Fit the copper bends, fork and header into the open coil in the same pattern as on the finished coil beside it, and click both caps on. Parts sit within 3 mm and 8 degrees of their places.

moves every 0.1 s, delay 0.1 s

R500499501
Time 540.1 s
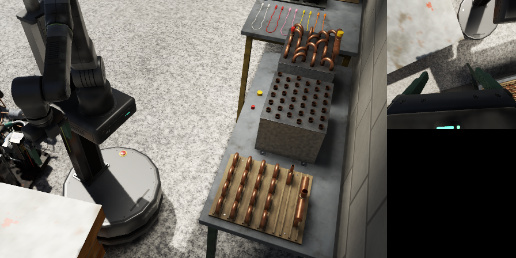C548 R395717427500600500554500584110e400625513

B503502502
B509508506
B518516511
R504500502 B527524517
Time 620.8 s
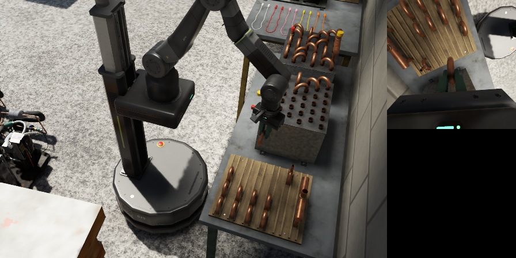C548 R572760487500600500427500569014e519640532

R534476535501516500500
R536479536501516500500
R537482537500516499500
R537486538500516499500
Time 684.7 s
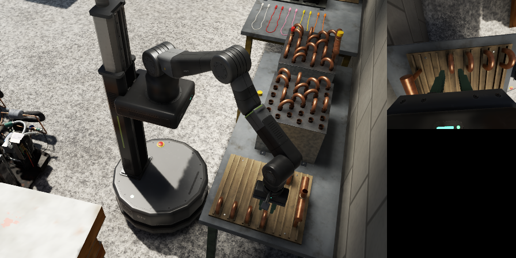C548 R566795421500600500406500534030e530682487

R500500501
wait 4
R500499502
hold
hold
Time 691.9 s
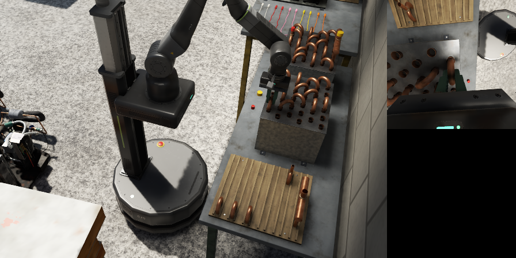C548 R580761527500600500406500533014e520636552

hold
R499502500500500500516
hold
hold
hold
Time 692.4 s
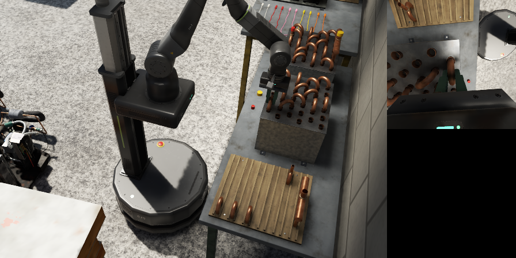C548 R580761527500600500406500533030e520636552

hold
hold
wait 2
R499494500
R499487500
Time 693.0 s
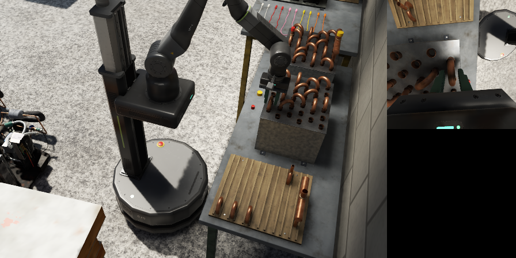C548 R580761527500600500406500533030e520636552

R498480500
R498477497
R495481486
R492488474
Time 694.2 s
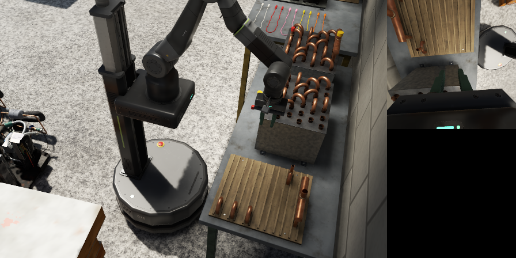C548 R570757489500600500406500533030e517638534

R485516453
R485517453
R486519454
R487520455
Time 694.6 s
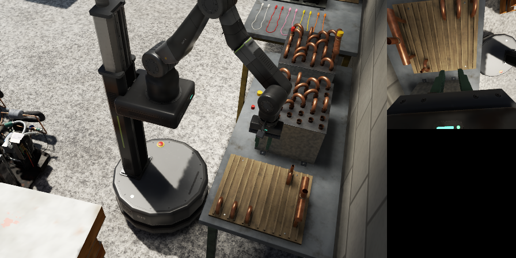C548 R563766465500600500406500533030e520646517

R487520455
R486521455
R486523456
R487525457
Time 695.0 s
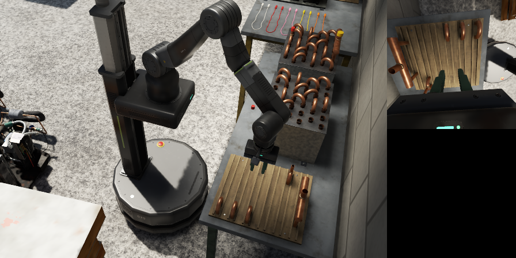C548 R557776444500600500406500533030e522657502

R488527460
R490528465
R493527478
R496523490
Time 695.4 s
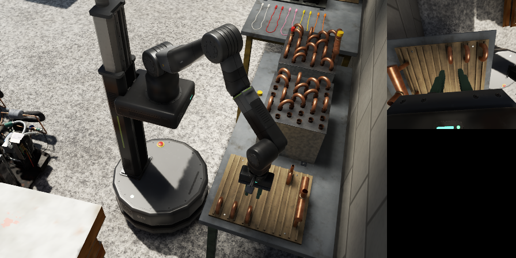C548 R553788427500600500406500533030e523670490

R498516497
R499510500
R500504501
hold
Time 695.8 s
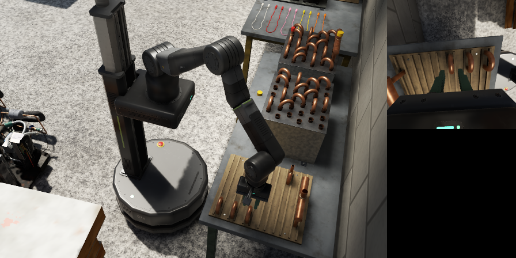C548 R552795426500600500406500533030e524673488

hold
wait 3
R500499502
hold
hold
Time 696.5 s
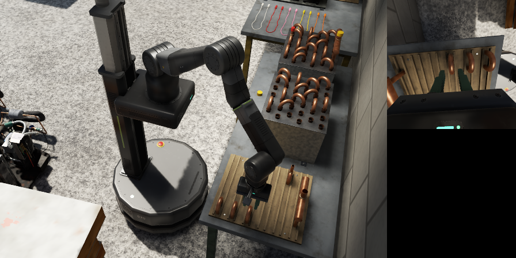C548 R553795426500600500406500533030e524673488

hold
R500507501
R500517501
R500524501
R500525501
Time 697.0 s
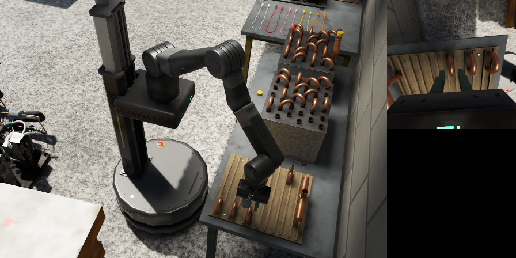C548 R553800426500600500406500533030e525676487

R499520501
R499512501
hold
hold
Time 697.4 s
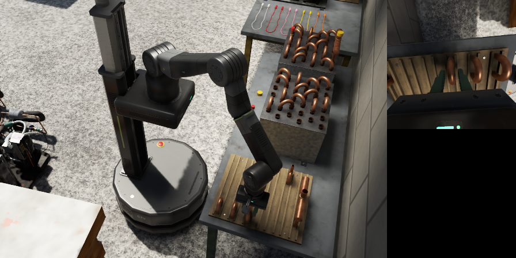C548 R553808426500600500406500533030e527682484

R500499501500500500470
hold
hold
hold
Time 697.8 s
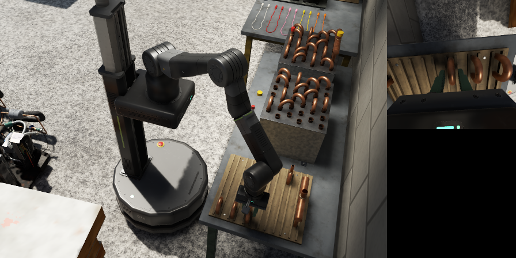C548 R553808426500600500406500533022e527682484

hold
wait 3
R499492501
R500485502
R502475506
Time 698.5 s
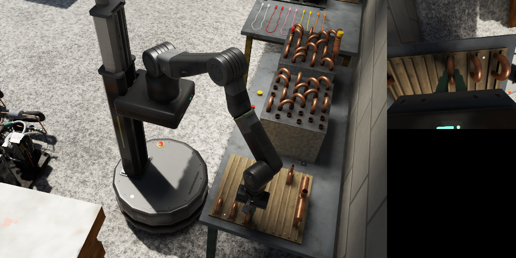C548 R553805426500600500406500533014e526680485

R506468511
R513461520
R519460529
R522462534
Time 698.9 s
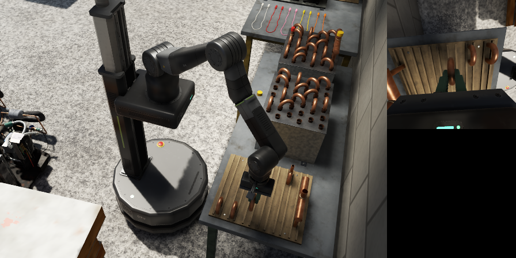C548 R558790434500600500406500533014e526668494

R523465537
R525468539
R526470540
R526471540
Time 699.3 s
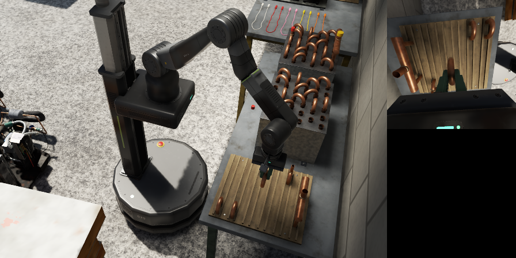C548 R569776451500600500406500533014e527657508

R526472540
R526473541
R527474542
R527476542
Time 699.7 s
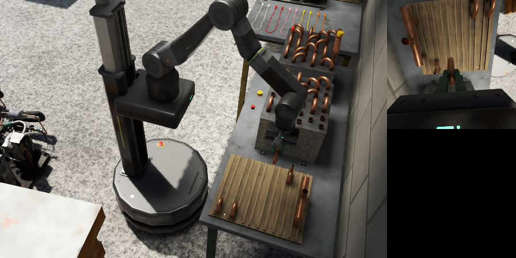C548 R581764469500600500406500533014e528650521

R527477542
R528478543
R528480543
R529482543
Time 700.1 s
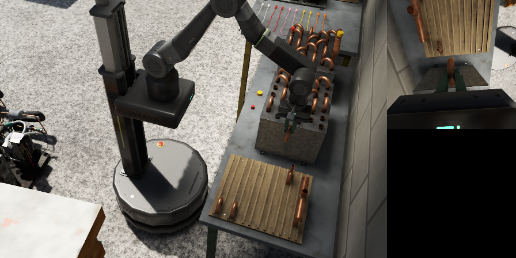C548 R593755488500600500406500533014e529646533

R528484544
R527488543
R526493540
R519503529
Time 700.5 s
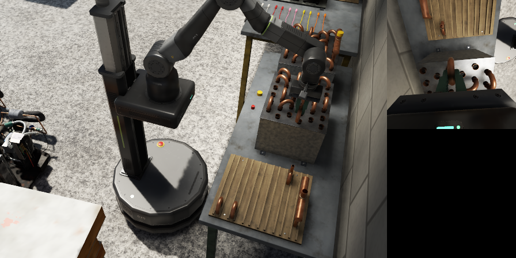C548 R604750504500600500406500533014e531646540

R510510517
R504511507
R500509501
R499505500
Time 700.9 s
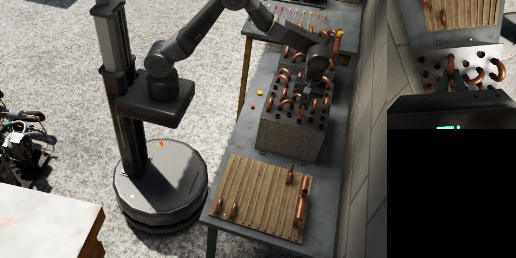C548 R609754511500600500406500533014e536649544

R499501500
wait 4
R498500499
hold
hold
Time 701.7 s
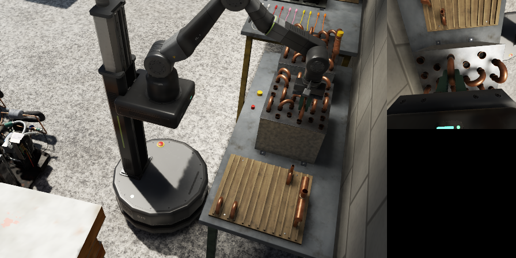C548 R609755511500600500406500533014e536649544

hold
R499503500
R498508500
R498510500
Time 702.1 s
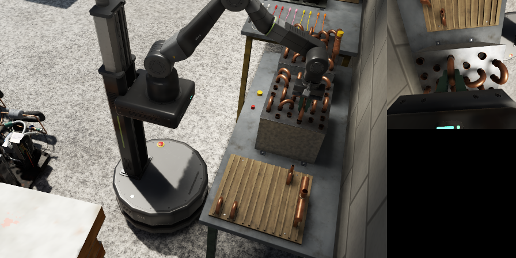C548 R608757511500600500406500533014e537649544

R499509500
R500508500
R498508500
R498505500
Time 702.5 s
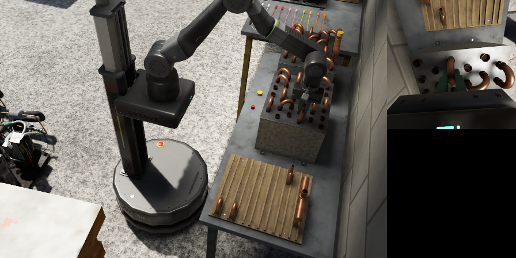C548 R608761511500600500406500533014e538651543

hold
hold
R498501500500500500516
hold
hold
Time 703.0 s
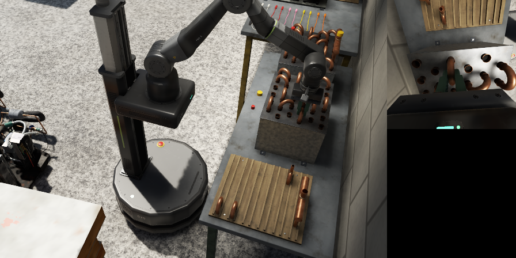C548 R608761511501600500406501533014e538651543

hold
R499499500
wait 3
R499493500
R499487500
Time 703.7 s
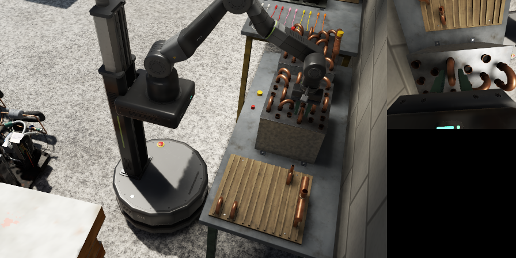C548 R608761511500600500406500533030e538650543

R499481500
R497477498
R490480489
R481488479
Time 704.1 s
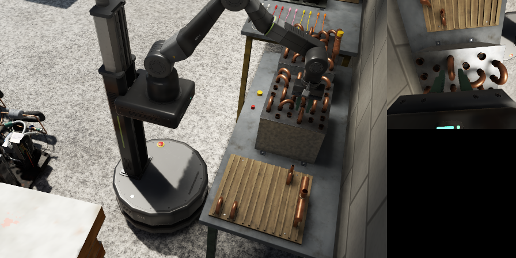C548 R607753510500600500406500533030e534647543

R472496470
R467503464
R465508461
R465510461
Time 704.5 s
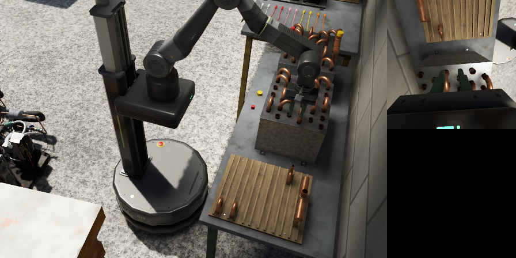C548 R595752495501600500406500533030e528644536

R464512462
R465513463
R466515463
R466516463
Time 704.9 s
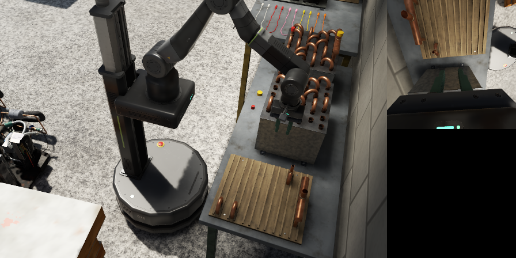C548 R580758478501600500406500533030e524645526

R466517463
R466517464
R467518464
R467519465
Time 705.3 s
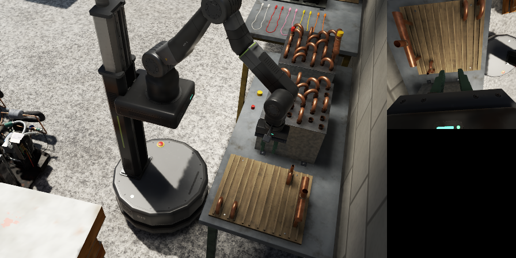C548 R567765463501600500406500533030e521647518

R468520465
R468521465
R468523466
R469524467
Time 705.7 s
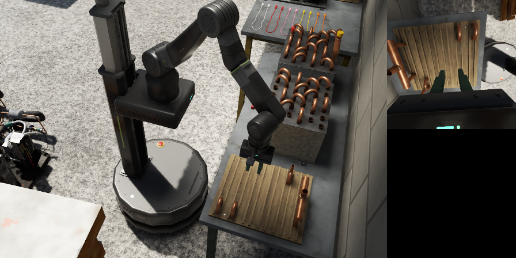C548 R553774447500600501406500533030e519652506

R471527469
R475529473
R483527482
R491523492
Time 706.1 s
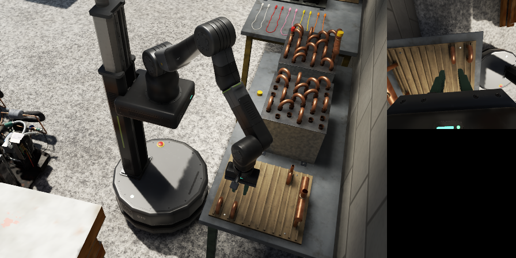C548 R540788432500600501406500533030e516663491

R497516498
R499510500
R499504501
hold
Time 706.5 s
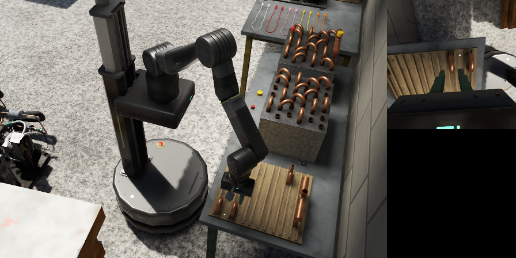C548 R539795430500600500406500533030e517667488

hold
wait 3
R500499502
hold
R500499502
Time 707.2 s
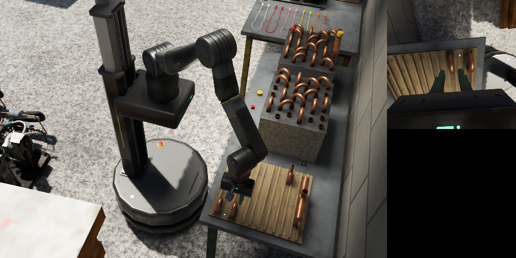C548 R539795431500600500406500533030e517667488

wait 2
R500499501
R500504501
R500512501
R499520501
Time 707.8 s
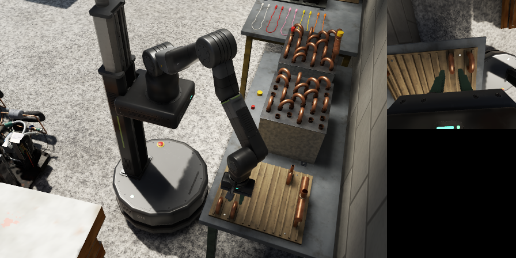C548 R539797431500600500406500533030e518668487

R499526501
R499524501
R500516501
R500507501
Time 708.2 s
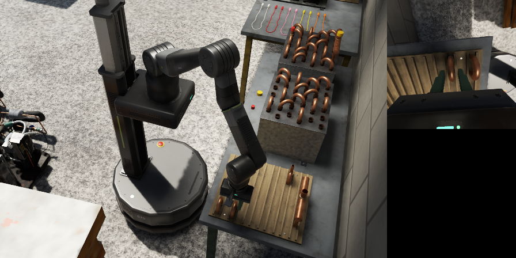C548 R539806431500600500406500533030e520674484

hold
hold
R499499501500500500470
hold
hold
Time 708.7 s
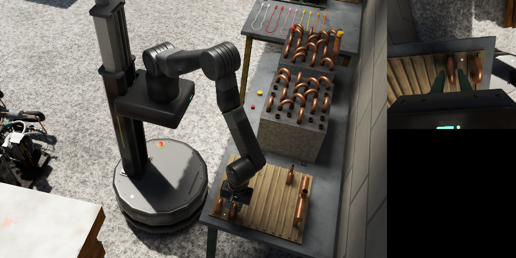C548 R539808431500600500406500533030e521675484

hold
hold
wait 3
R500493501
R501486501
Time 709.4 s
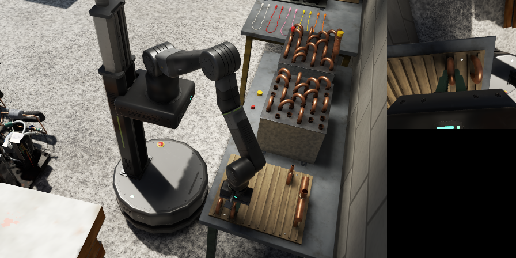C548 R539807431500600500406500533014e521675484

R505478505
R510472511
R519467518500496500500
R527466524500492500500
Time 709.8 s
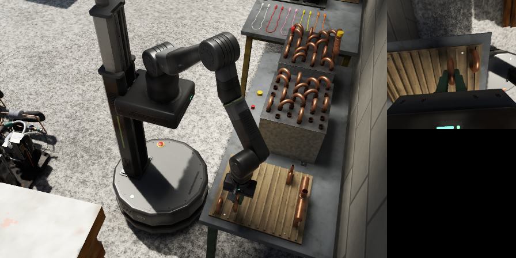C548 R544796435500600500405500531014e521667491

R532467528500488500500
R533469530500485500500
R534471530500484500500
R535472530500484500500
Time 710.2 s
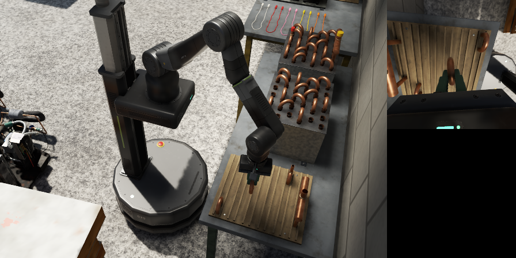C548 R559782448500600500401500511014e524658503

R535473530500484500500
R535474531500484500500
R536475531501484500500
R536476531501484500500
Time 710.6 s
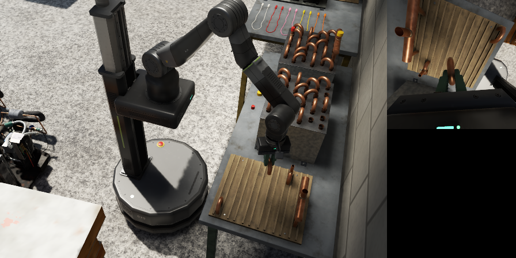C548 R574771461500600500401500486014e528653515

R536476531500485500500
R536477532500485499500
R536477532500484499500
R536478532500484500500
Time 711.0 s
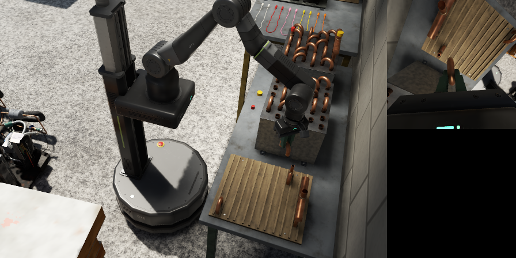C548 R591761475500600500407500462014e531651525

R537480532500484500500
R538481532501484500500
R538482533501485500500
R537484533500486499500
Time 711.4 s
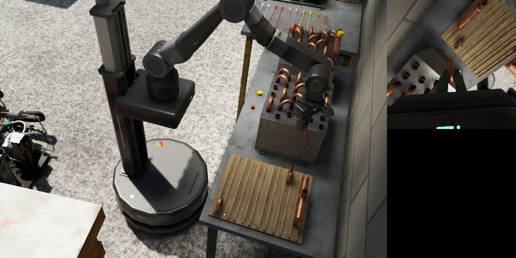C548 R607753489499600500419500441014e537653533

R536489532500492499500
R533494529
R523502520
R512509511500500500500
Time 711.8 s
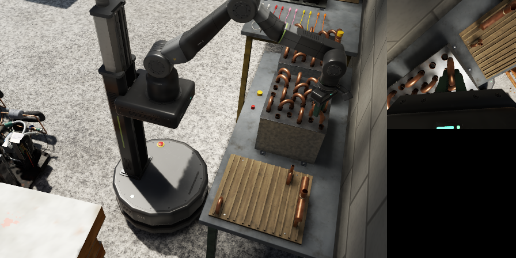C548 R621751501500600500424500436014e544657539

R505511504
R501509501
R499504500
hold
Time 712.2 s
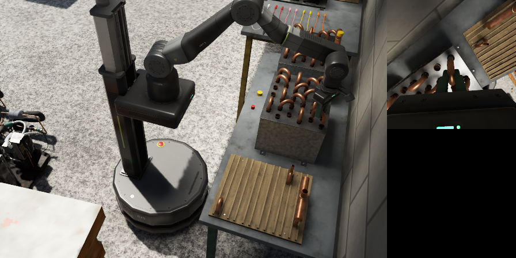C548 R623754502500600500424500435014e546660539

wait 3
R498499500
hold
hold
R499499500
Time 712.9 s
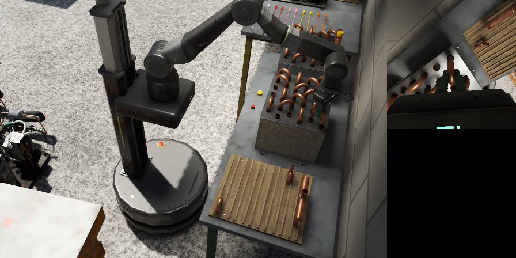C548 R623755502500600500424500435014e546659539

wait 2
R499504500
R499508500
R499510500
R499510500
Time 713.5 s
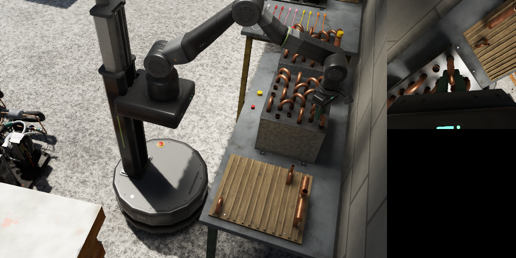C548 R623757502500600500424500435014e546660539

R499509500
R499507500
R499504500
hold
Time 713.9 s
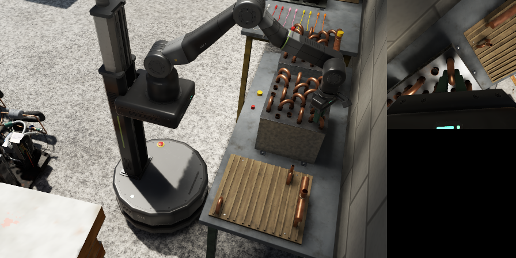C548 R623761502500600500424500435014e547662539

hold
R499501500500500500516
hold
hold
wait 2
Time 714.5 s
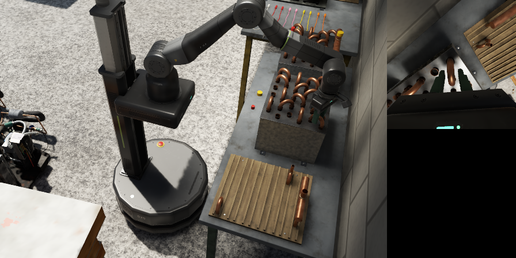C548 R623761502500600500424500435030e548662538

hold
hold
hold
R499498500
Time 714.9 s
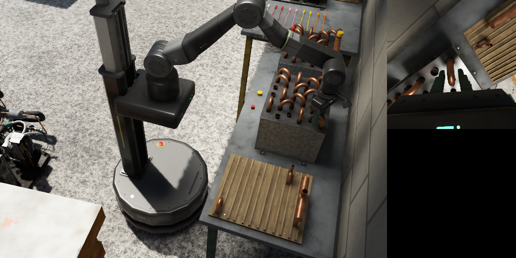C548 R623761502500600500424500435030e548662538

R499493500
R499488500
R498481500
R496477499
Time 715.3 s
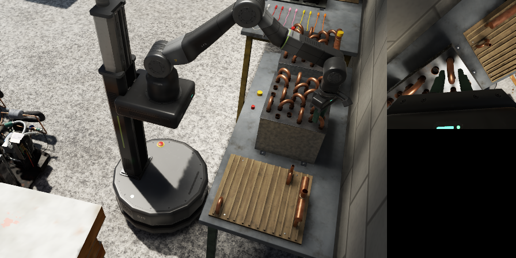C548 R623758502500600500424500435030e546660539

R487481492
R477488484
R466495477500505500500
R459501474500510500500
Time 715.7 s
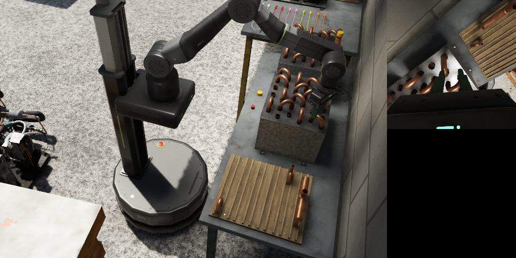C548 R616751497500600500423500436030e539654536

R455506472500513500500
R455508471500515500500
R456510471500516500500
R457511472500515500500
